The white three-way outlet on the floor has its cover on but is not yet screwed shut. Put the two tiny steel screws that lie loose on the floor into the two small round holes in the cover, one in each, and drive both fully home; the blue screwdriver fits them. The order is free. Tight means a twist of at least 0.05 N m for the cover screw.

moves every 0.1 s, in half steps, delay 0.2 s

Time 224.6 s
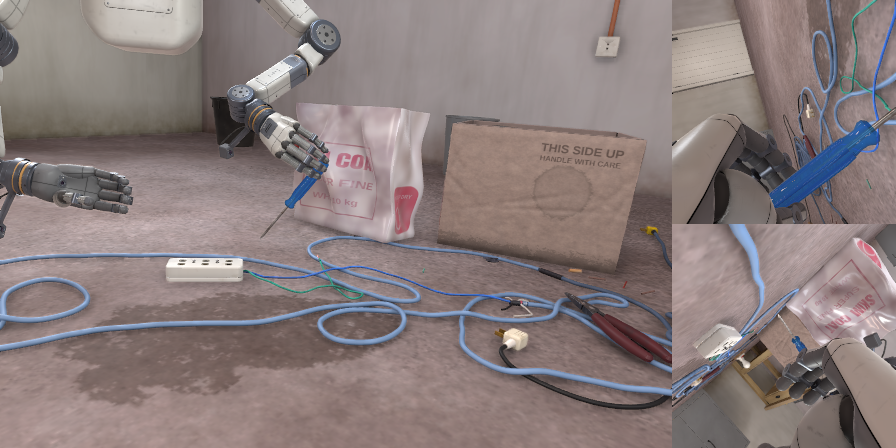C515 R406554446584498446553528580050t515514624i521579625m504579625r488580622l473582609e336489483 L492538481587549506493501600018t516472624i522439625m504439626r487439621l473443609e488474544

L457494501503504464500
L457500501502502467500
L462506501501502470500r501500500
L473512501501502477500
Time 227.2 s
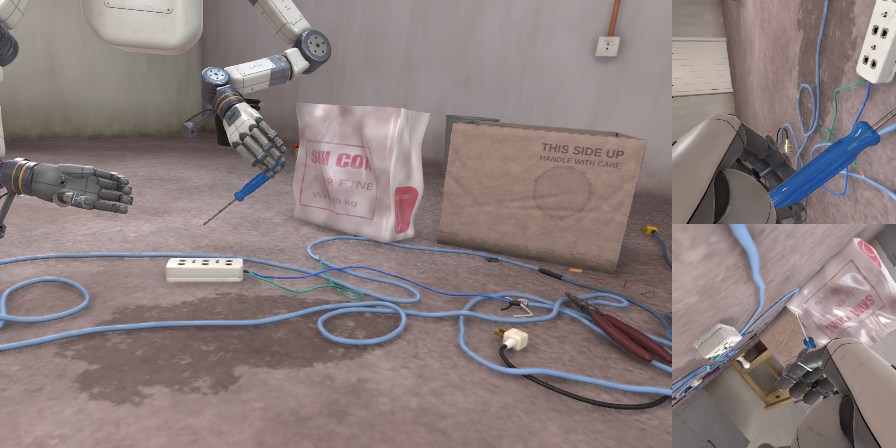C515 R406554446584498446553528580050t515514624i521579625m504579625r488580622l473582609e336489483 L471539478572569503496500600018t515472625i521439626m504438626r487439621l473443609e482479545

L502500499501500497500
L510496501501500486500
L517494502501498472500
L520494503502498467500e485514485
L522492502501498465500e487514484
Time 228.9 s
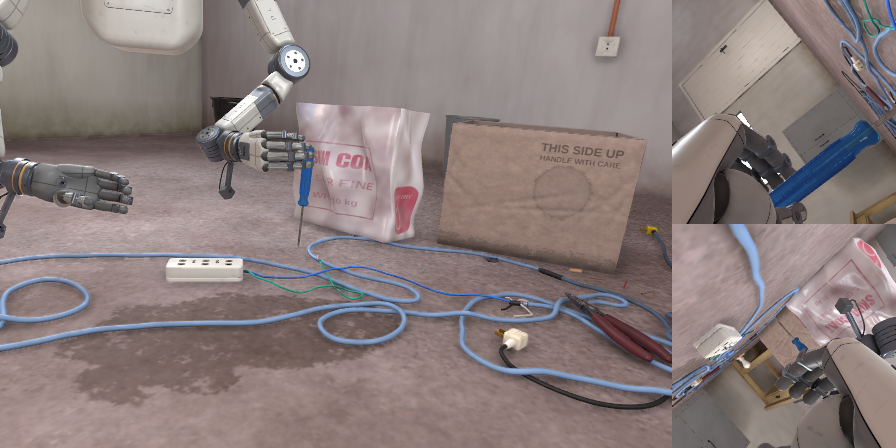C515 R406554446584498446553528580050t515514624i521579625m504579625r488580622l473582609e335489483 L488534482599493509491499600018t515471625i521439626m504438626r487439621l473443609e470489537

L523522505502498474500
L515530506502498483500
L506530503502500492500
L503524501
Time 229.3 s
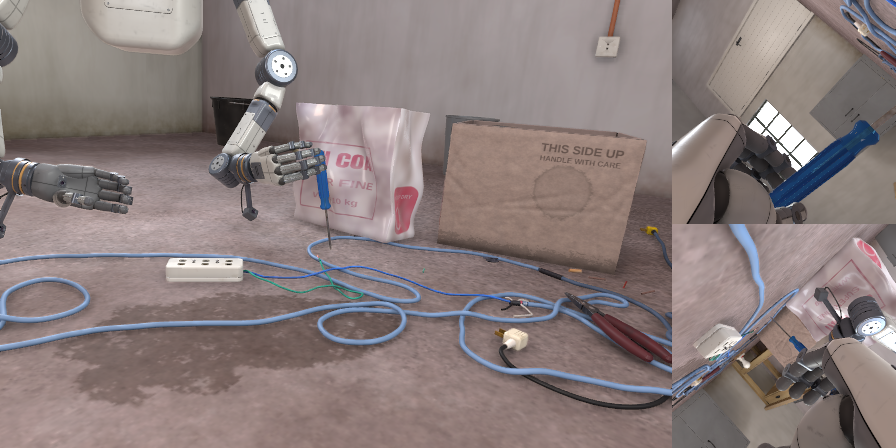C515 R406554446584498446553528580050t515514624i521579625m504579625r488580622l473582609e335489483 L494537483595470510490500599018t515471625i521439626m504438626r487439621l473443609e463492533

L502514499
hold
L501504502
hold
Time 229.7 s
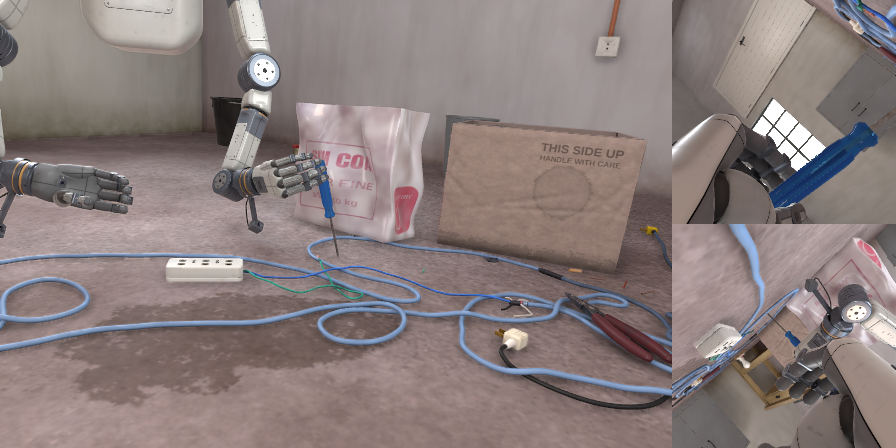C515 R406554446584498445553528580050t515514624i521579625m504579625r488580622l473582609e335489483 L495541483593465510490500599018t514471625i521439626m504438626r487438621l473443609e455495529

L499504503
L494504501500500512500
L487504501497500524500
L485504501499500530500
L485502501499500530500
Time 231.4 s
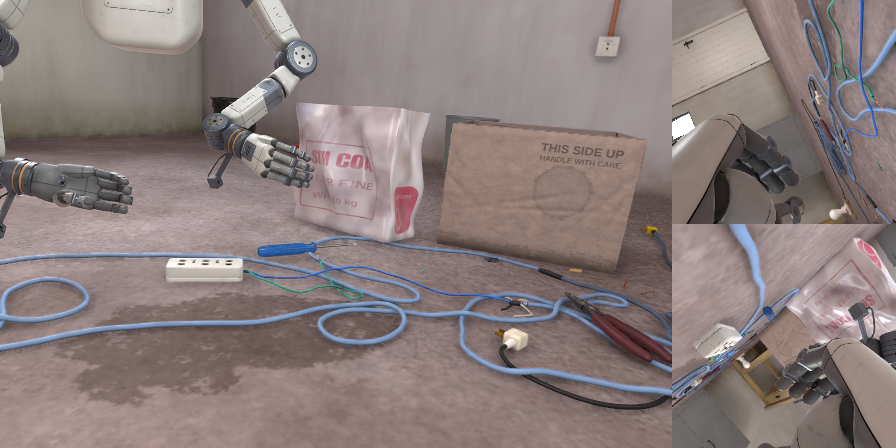C515 R406554446584498446553528580050t515514624i521579625m504579625r488580622l473582609e336488483 L487544483594533510489500599009t515466624i521443625m504442625r487438622l472444609e475485542

L500500500500500500500t500495500i500505500
Lt500495500r500506500
Lt500495500
Lt500497499i500502499m500501499r500503500
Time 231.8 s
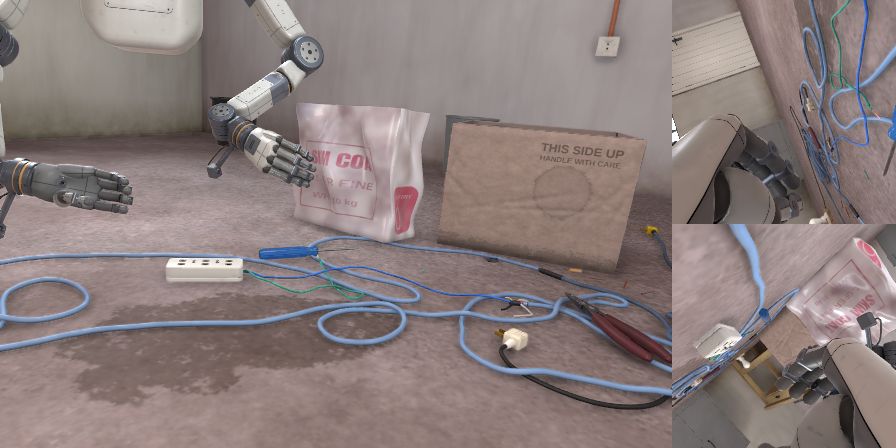C515 R406554446584498446553528580050t515514624i521579625m504579625r488580622l473582609e336488483 L487544483591541510489500599000t515462624i521447626m504448626r487445622l472447609e478483543

Lt500493497i500505498m500502499
hold
L498508496499500503500t500497499i500502500m500499500r500499500l500499500
L491526489499498507500t500506501i500493501m500491501r500491501l499492501
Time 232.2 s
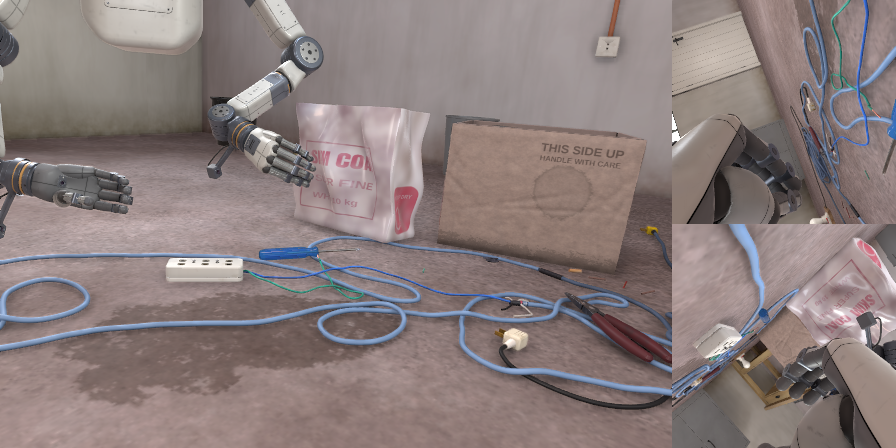C515 R406554446584498446553528580050t515514624i521579625m504579625r488580622l473582609e336488483 L487544483591541510489500599000t515459624i521449625m504450625r487449622l472447609e478483543

L487542484499498510500t500518501i500483501m500485501r500485500l499482501
L483550482498498513500t500522500i501478499m501482500r501482500l500482500
L483550482498498513500i500482499m501486500r501489499
L482550480498496513500m500488500r500489500l501491499
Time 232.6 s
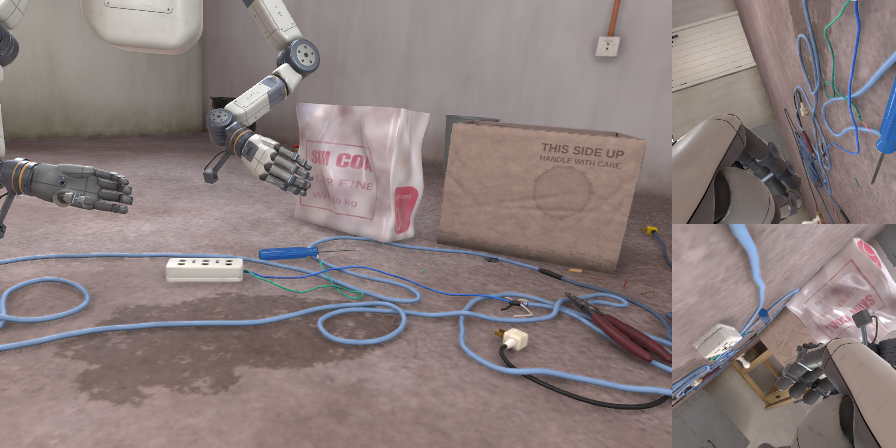C515 R406554446584498446553528580050t515514624i521579625m504579625r488580622l473582609e336488483 L485549481589545511488500599007t515464625i521443626m504443626r487441622l471439610e475485542

L483550482498496513500
L483552482498498513500
L483550482498498513500
L483546482498498513500l500499500
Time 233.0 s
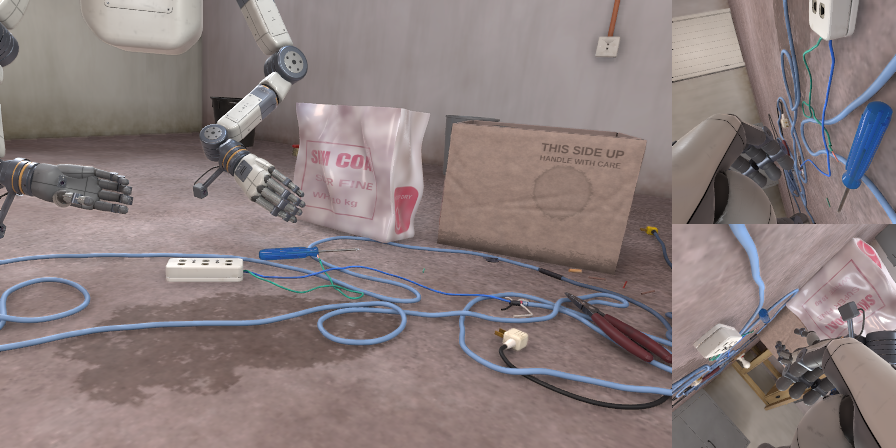C515 R406554446584498445553528580050t515514624i521579625m504579625r488580622l473582609e336488483 L482561477584553512486500599040t515481624i521425625m504426626r488426622l472424609e468490537

L486536487499498510500
L493520492
hold
hold
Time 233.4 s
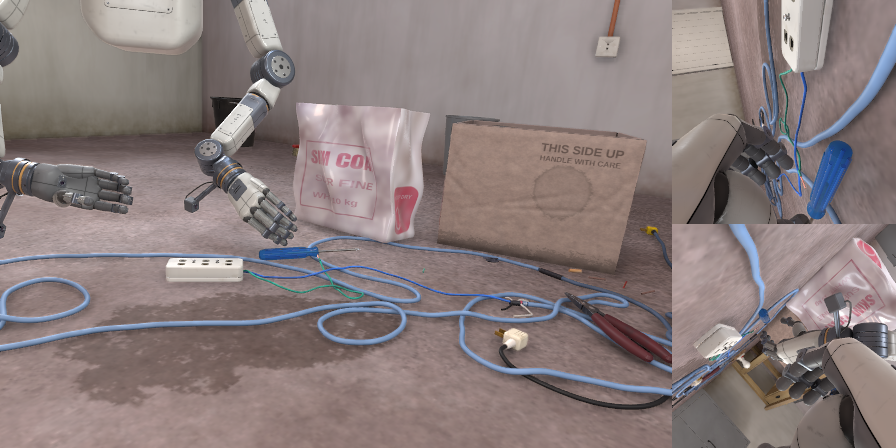C515 R406554446584498445553528580050t515514624i521579625m504579625r488580622l473582609e336488483 L478571473579560513484500599042t515481624i521425625m504425626r487424622l472422609e462493533

hold
L499512503500504500500
L500522504500508500500
L499524503500508500500
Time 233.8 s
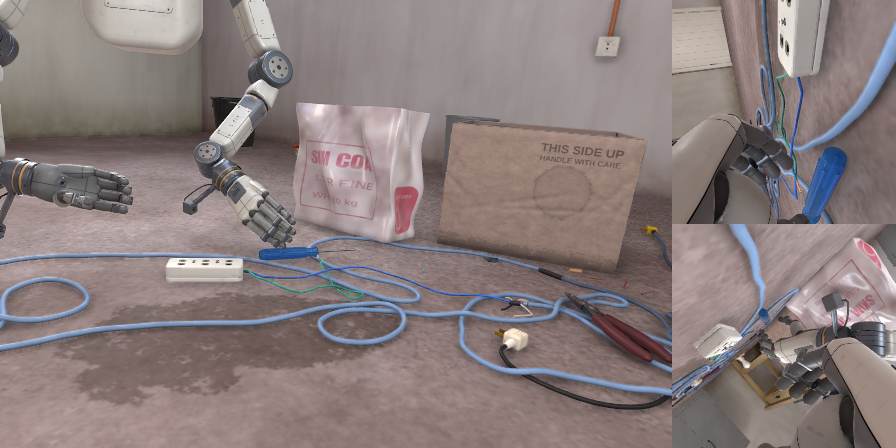C515 R406554446584498445553528580050t515514624i521579625m504579625r488580622l473582609e336488483 L478572473579560512484500599042t515481624i521425625m504425626r487424622l472422609e461493532

L500520500500508500500
L500520500500506500500
L499518503500506500500
L499516503500506500500
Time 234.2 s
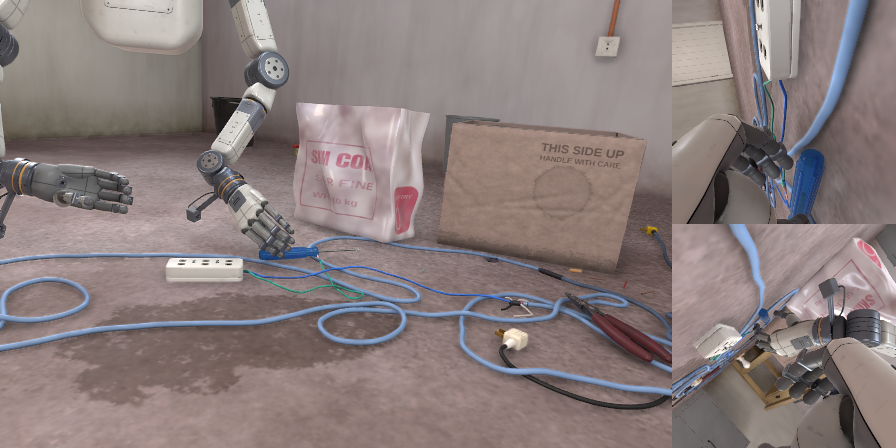C515 R406554446584498446553528580050t515514624i521579625m504579625r488580622l473582609e336488483 L478577473580560508490500600042t515481624i521425625m504425626r487424622l472422609e459493531

L501516502500506500500
L500510500
hold
hold
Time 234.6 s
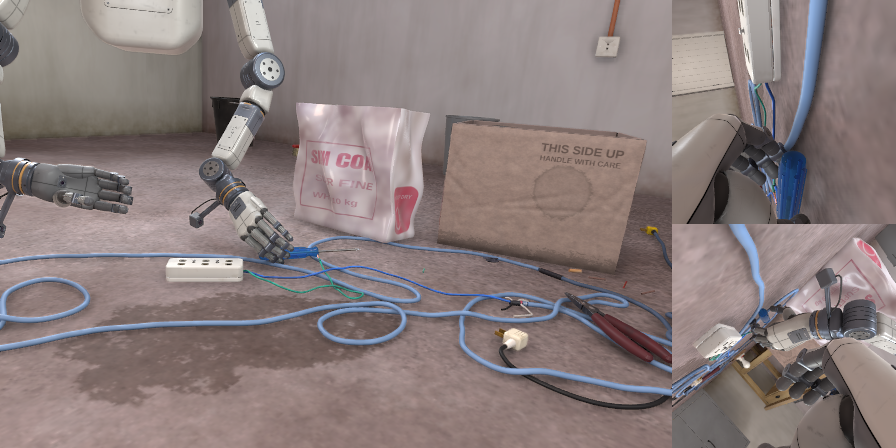C515 R406554446584498446553528580050t515514624i521579625m504579625r488580622l473582609e336488483 L478580473580560504494500600041t515481624i521426625m504425626r487424622l472422609e457494530

Lt500496501i501504501m500506500r500506500l500505500
Lt500496500
Lt500495500i501505500m500506500r500506500
Lt500495500i501507500m500506500r500506500l500505500
Li500508499m500506499r500506500l500505500
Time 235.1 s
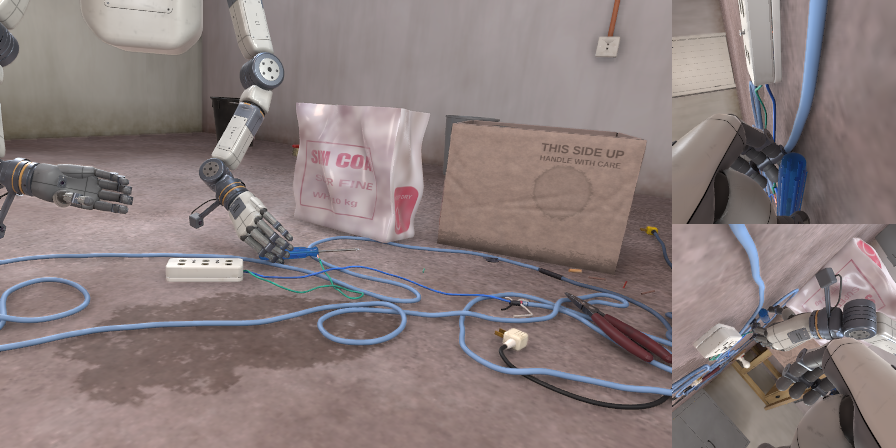C515 R406554446584498446553528580050t515514624i521579625m504579625r488580622l473582609e336488483 L478580473580560504495501600035t515478624i520428626m504430626r487430622l472426609e457494530

Lt500496500m500506499r500506499l500505500
Lt500495500i500508499m500505500r500506499l500505500
Lt500495500i501507500m500504501r500506500l500505500
Lt500495500m500504501l500506500
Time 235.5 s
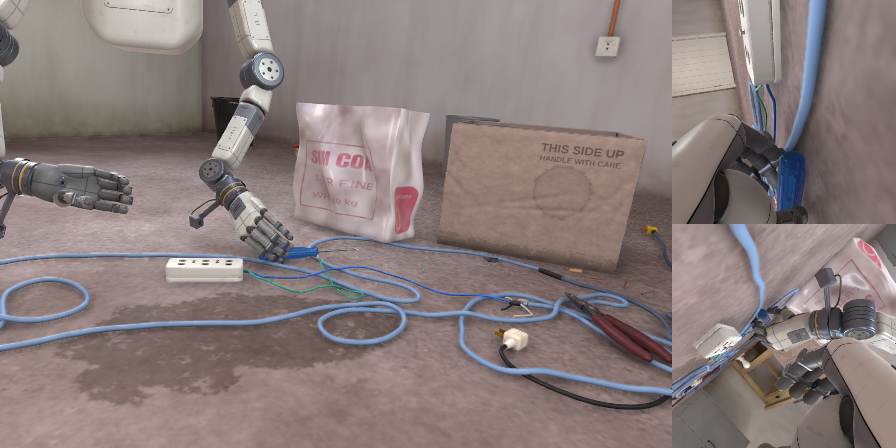C515 R406554446584498446553528580050t515514624i521579625m504579625r488580622l473582609e336488483 L478580473580560504495501600024t515474624i520432626m504437625r487437622l472432609e457494530

Lt500500499i501508500m500500499r500505500l501506500
Lt500501500i501510499m500500499r500506500l501506500
Li501511499l500506500
Li500512498r500505500l500505500
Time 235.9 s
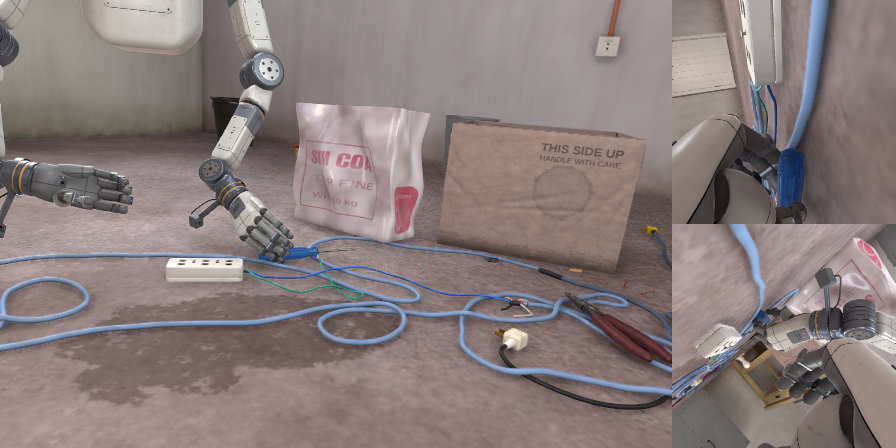C515 R406554446584498446553528580050t515514624i521579625m504579625r488580622l473582609e336488483 L478580473580560504495501600020t515471624i520435627m504438626r487443622l472439609e457494530

Lt500494499i500509498m500501500r500501500l500502500
Lt501485496i500510496m500503499
Lt502478493i500513495m500505498
Lt503479493i500515494r500499500
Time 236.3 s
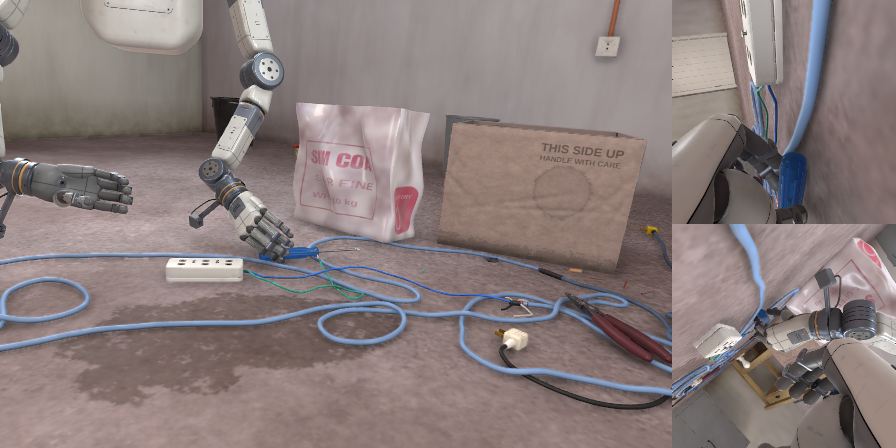C515 R406554446584498446553528580050t515514624i521579625m504579625r488580622l473582609e336488483 L478580473580560503495501600018t515472625i521439627m504439625r487448622l472444609e457494530

Li499517495m501506498r500501500l500501500
Li499517494
Lr500501500
Lt502481494
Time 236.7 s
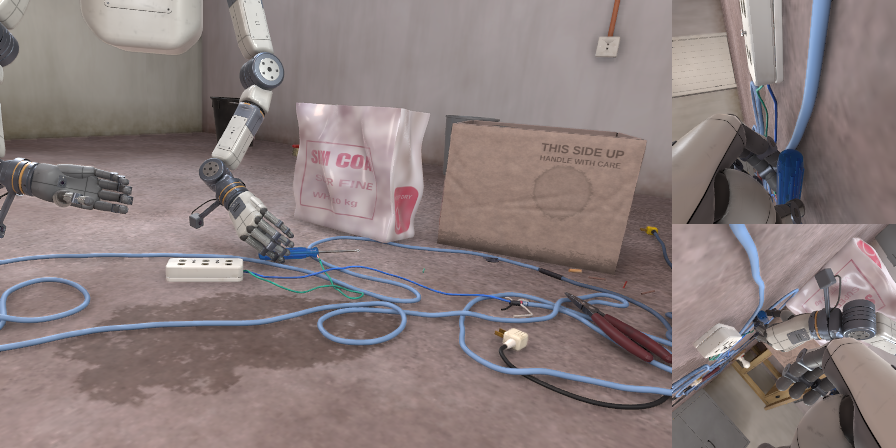C515 R406554446584498446553528580050t515514624i521579625m504579625r488580622l473582609e336488483 L478580473580560504495501600015t515468624i521438627m504439625r487447622l472444609e457494530

hold
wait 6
L500492504t503472489i499520492m500509496
L500476504t504468486i499522491m500510496
L501464502t504471488i499520492m500509496
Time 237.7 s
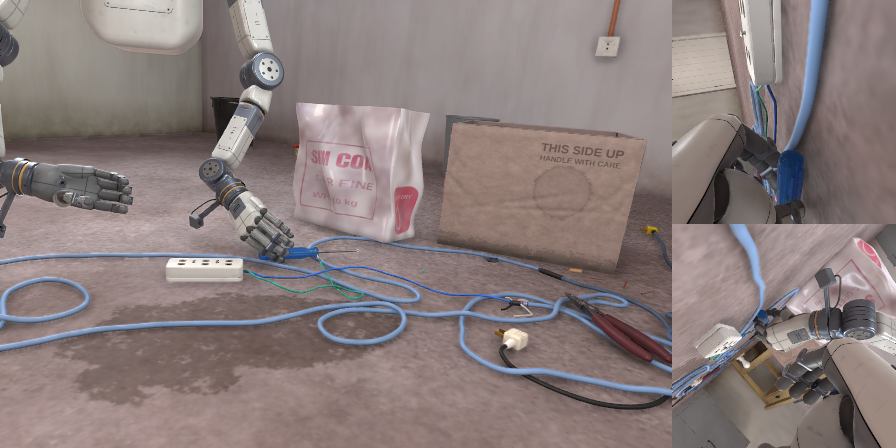C515 R406554446584498446553528580050t515514624i521579625m504579625r488580622l473582609e336488483 L478580473580560504495501600014t515469624i521439626m504440625r487448622l472445609e457494530

L501468502t503477491i500516494m501507497e532488512
L500480500t503477492
Lt503474490i500518494m501508497
Lt504471488i500520493m500509496
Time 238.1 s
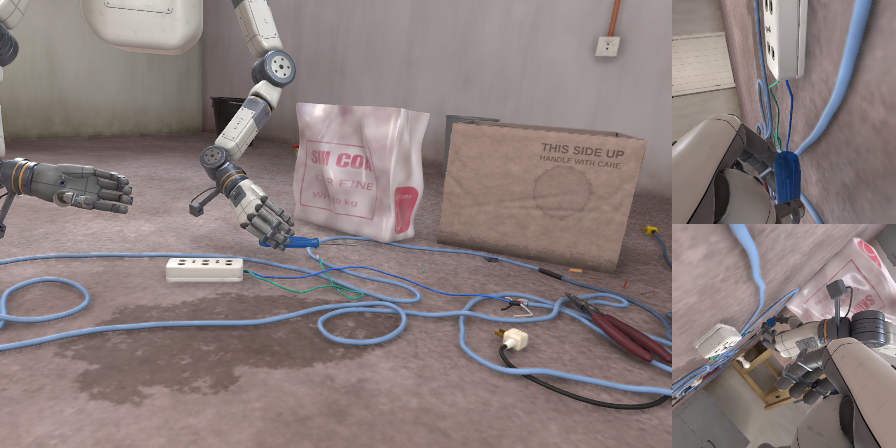C515 R406554446584498446553528580050t515514624i521579625m504579625r488580622l473582609e336489483 L478573473580560504495500600014t515468624i520440626m504440625r487448622l472445609e463492533

Lt504468486i500522492m500510496
L500496500499500503500
L499470498499500514500i497520492
L497442499499500528500t506468486m501511495
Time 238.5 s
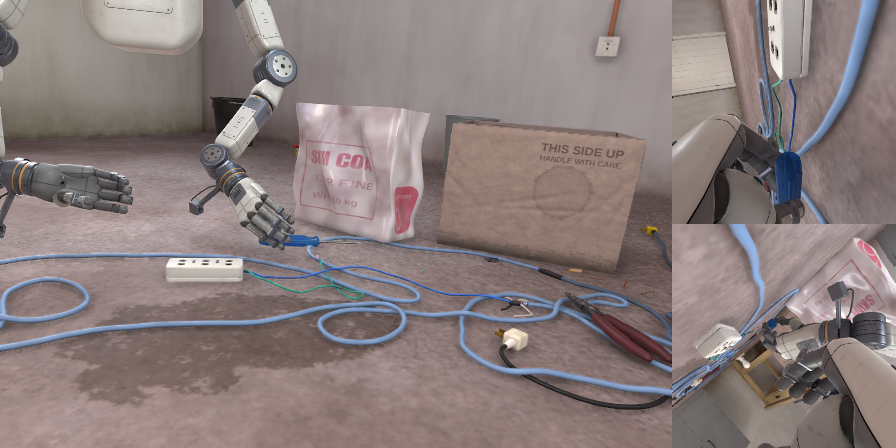C515 R406554446584498446553528580050t515514624i521579625m504579625r488580622l473582609e336489483 L478573473580560504494500600013t514468624i524441626m503440625r487448622l472445609e464492533

L496428497499500535500
L494426497498498538500
L491434491496496539500
L491442489495496537500
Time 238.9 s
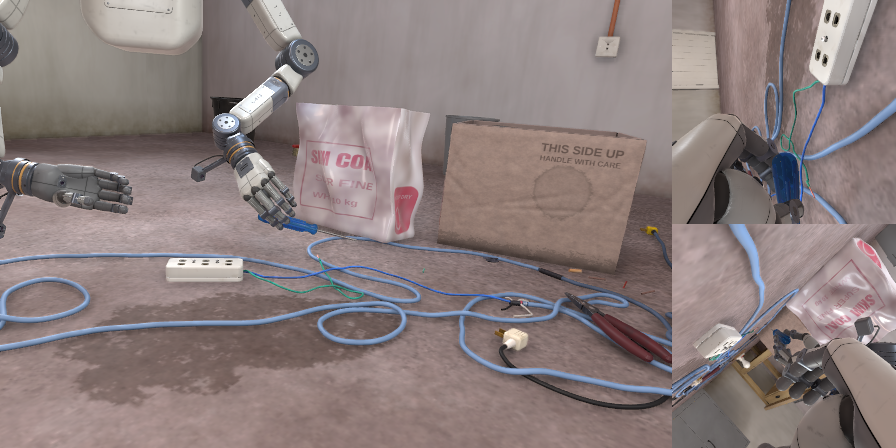C515 R406554446584498445553528580050t515514624i521579625m504579625r488580622l473582609e336489483 L477561473565576504494500600013t514468624i520441626m503440625r487448622l472445609e475485540

L491448484494494535500
L490454482494490535500
L490456482495490537500e531462499
L490458482495490537500e529462498
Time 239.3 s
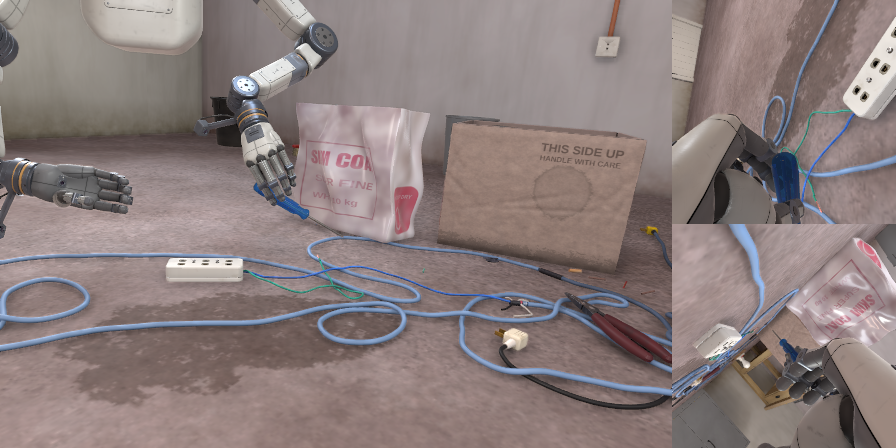C515 R406554446584498446553528580050t515514624i521579625m504579625r488580622l473582609e336489483 L474549470542591503490502599013t515468624i520441626m503440625r487448622l472445609e486476544

L492458482494490535500e526464502
L493460483494490535500
L491458484495490537500
L489462481494490535500
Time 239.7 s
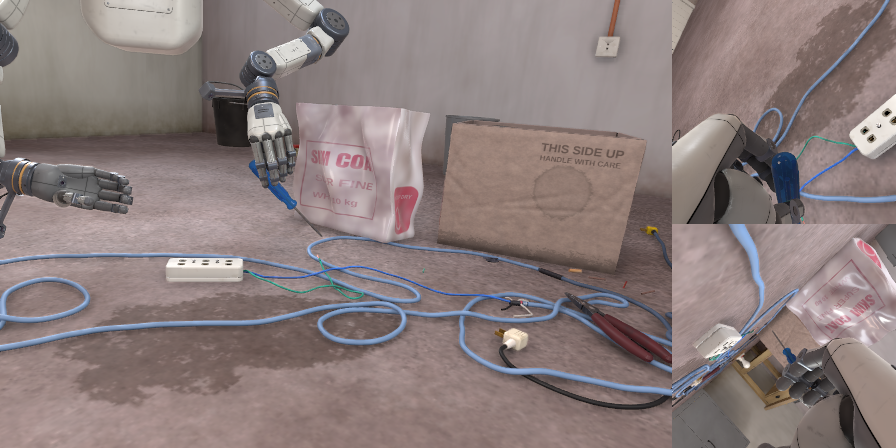C515 R406554446584497446553528580050t515514624i521579625m504579625r488580622l473582609e336489483 L471541466516599501482502598013t515468624i520441626m503440625r487448622l472445609e492468544

L487470475491486533500
L481480474487482530500
L478488473484480525500
L476494470481478524500
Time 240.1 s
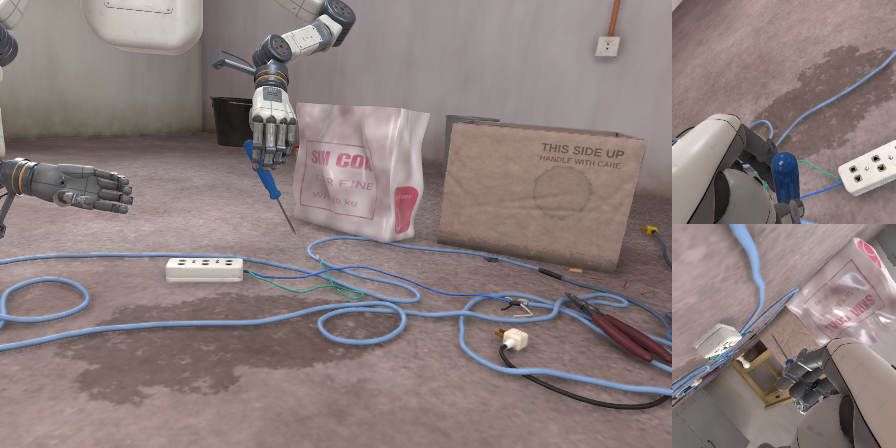C515 R406554446584498446553528580050t515514624i521579625m504579625r488580622l473582609e335489483 L467533462490599495472502596013t515468624i520441626m503440625r487448622l472445609e495462545

L473498467481476524500
L473498467481476524500
L473496467480476522500
L474496469480476522500t505471488i500518492m501510495
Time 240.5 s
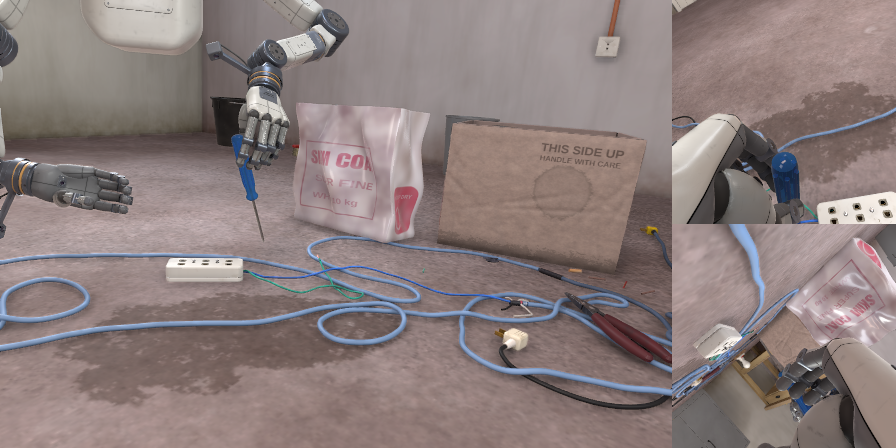C515 R406554446584498445553528580050t515514624i521579625m504579625r488580622l473582609e335489483 L461532454474594479456508589013t515468624i520441626m503440625r487448622l472445609e492468546

L471496468480478522500t504478492i500515494m501508496
L475498471484480520500
L486500483489486513500i498514495
hold
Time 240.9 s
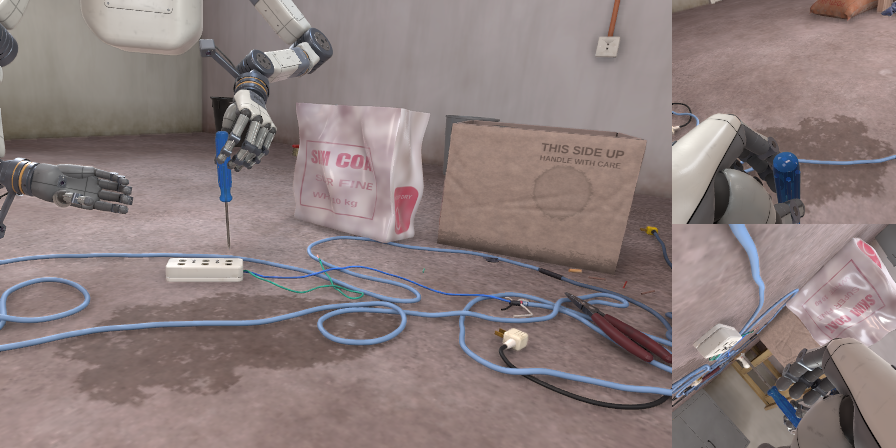C515 R406554446584498445553528580050t515514624i521579625m504579625r488580622l473582609e335489483 L454531447464584461440511579013t515468624i522441626m503440625r487448622l472445609e483478548

L500500500
hold
L498500501502496499500
L496500502503474501500e465524503
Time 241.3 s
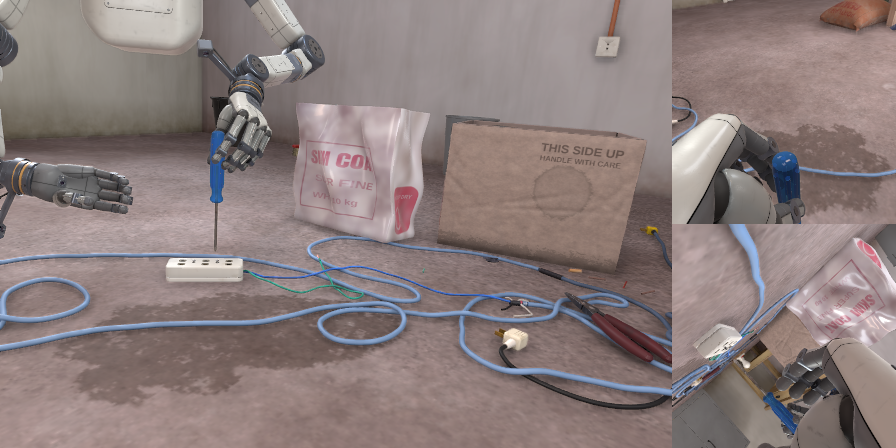C515 R406554446584498445553528580050t515514624i521579625m504579625r488580622l473582609e335489483 L453531445462582456436511576013t515468624i522440626m503440625r487448622l472445609e478482548

L495500503503452501500
L496502505503440501500t503476491i498516494m501509496
L497502504502436499500t504473489i498518493m501510495
L495502503502436499500t504470487i498519492m501511495e394542474
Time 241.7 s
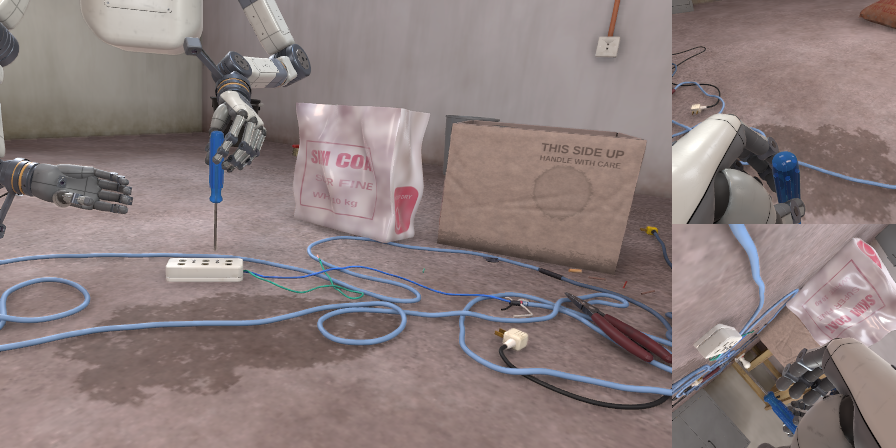C515 R405554446584498445553528580050t515514624i521579625m504579625r488580622l473582609e336488483 L453531445474582450420510559013t515468624i522440626m503440625r487448622l472445609e471487549

L495502503503438501500t505469486i498520492e419526456
L494504501503438501500t504472488i498519493e446516439
L493504499502438499500t505469487i498520492e466506425
L495502498502436499500e461502421
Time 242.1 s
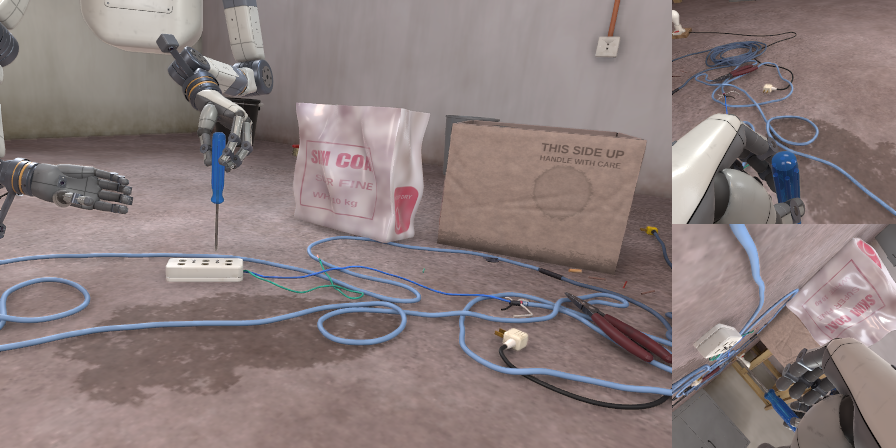C515 R406554446584498445553528580050t515514624i521579625m504579625r488580622l473582609e336488483 L453531446499583445402509516012t515468624i521440626m503440625r487448622l472445609e449496544

L497502499500436500500
L497506499501438502500t504469487e448490426
L495506498501438502500t502476491i500517494m502510496e467480415
L495504496500438500500t502477491e482472409
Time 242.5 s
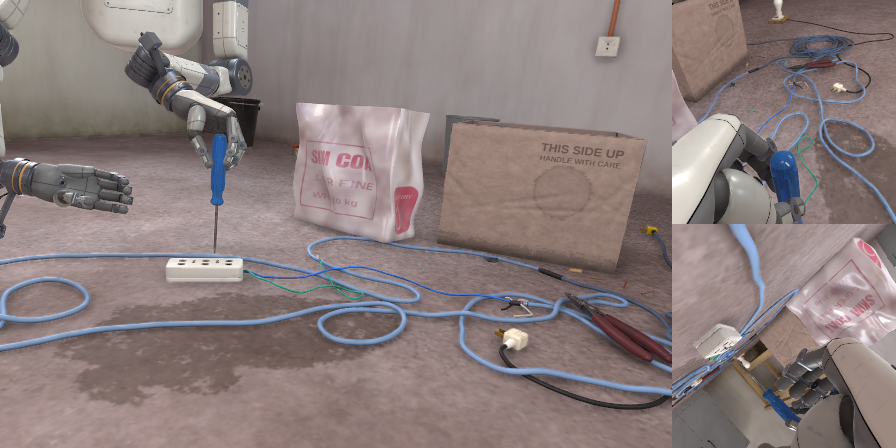C515 R406554446584498446553528580050t515514624i521579625m504579625r488580622l473582609e336488483 L453532446524583451406509468012t516467624i520440626m503440625r487448622l472445609e439497528

L498502496500444500500t503474489i499518493m501510495e486468416
L499500498502464499500t503470487i498520492m501512494
Lt504469486
Lt503476491i498517494m501510495
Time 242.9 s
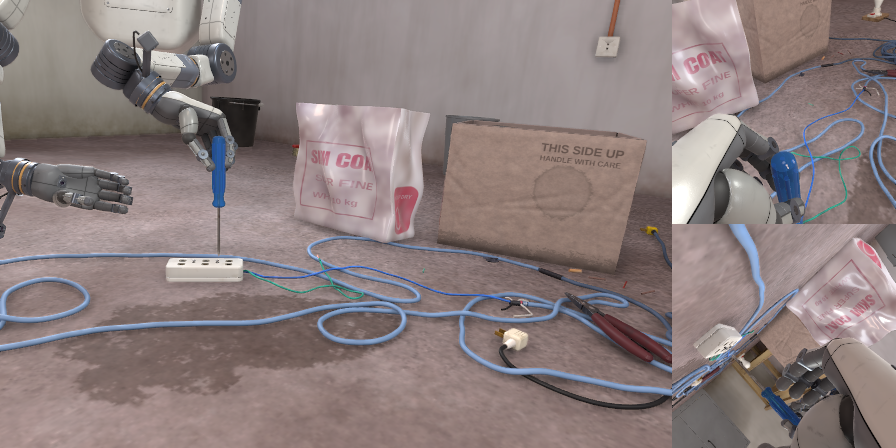C515 R406554446584498445553528580050t515514624i521579625m504579625r488580622l473582609e336488483 L453533446543583465427509432013t516468624i522440626m504440625r487448622l472445609e434492510

Lt503479492i496515494
hold
Lt503478492m500510496
L500502500499500503500
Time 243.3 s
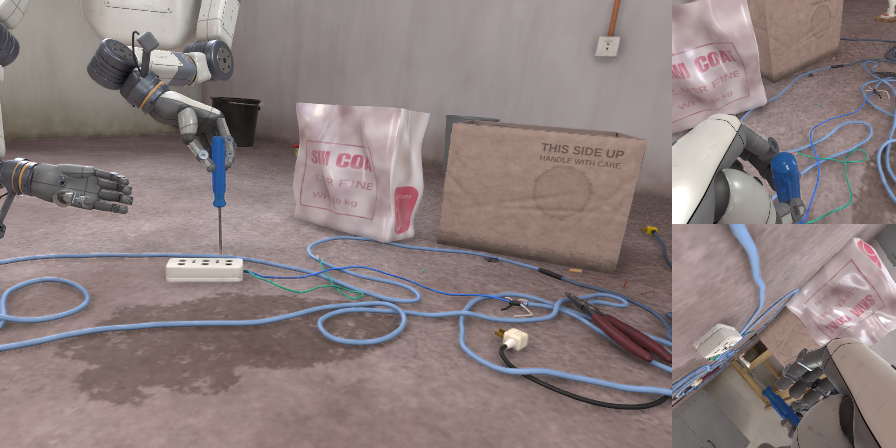C515 R406554446584498446553528580050t515514624i521579625m504579625r488580622l473582609e336488483 L453533446544584467429510430013t515468624i522441626m504440625r487448622l472445609e433490508

L501506502501504506500e515504506
L500510504500508509500
Li499514495
hold
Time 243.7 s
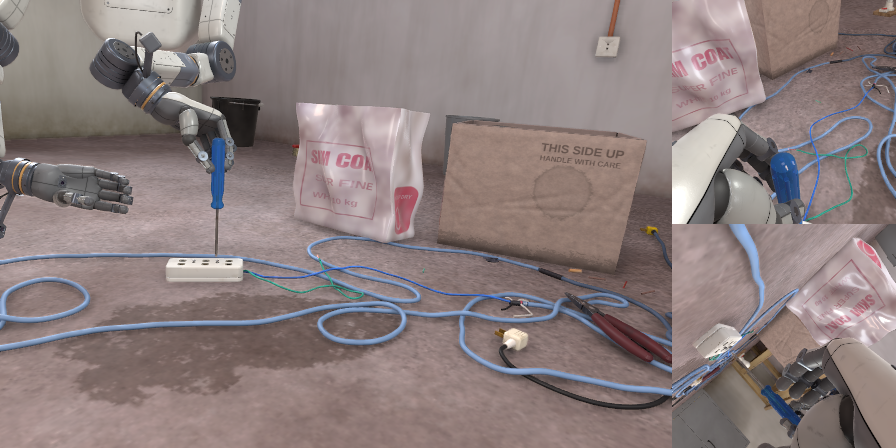C515 R406554446584498446553528580050t515514624i521579625m504579625r488580622l473582609e336488483 L453534446541585466427508432013t515468624i521441626m503440625r487448622l472445609e434491508

hold
L498502501503504496500e506498494
L497504499505504493500e507496492
hold
